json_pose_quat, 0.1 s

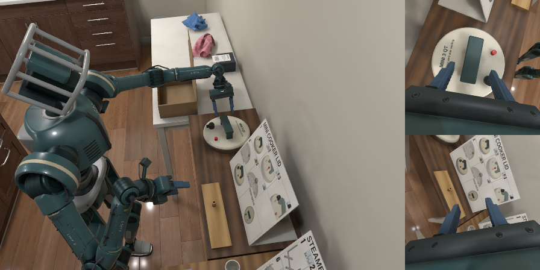R 443 -158 317, 62 49 -61, 70 -1 71, 51. L 567 418 138, 16 -50 -85, -95 -31 0, 70. Base. Camera 610 -749 1196, -9 69 -72, 100 8 -5
{"right": {"position": [0.443, -0.158, 0.317], "rotation": [0.098, 0.566, 0.696, 0.431], "gripper": 0.051}, "left": {"position": [0.567, 0.418, 0.138], "rotation": [0.162, 0.778, -0.564, 0.223], "gripper": 0.070}, "base": [0.000, 0.000, 0.000]}

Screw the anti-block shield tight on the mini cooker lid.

{"left": {"position": [0.563, 0.431, 0.182], "rotation": [0.163, 0.778, -0.565, 0.223]}}
